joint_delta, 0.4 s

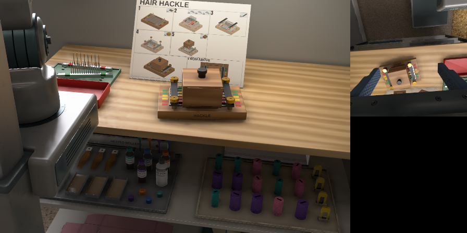R joints -21 -5 -66 113 -5 69 -42, 304 -271 443, 0 0 -100, 0 100 0, 110. Torso joints 585. Base. Camera -786 -459 716, 86 12 -49, 15 -99 2

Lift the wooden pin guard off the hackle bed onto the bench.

R500497501501498500502500 B553500498
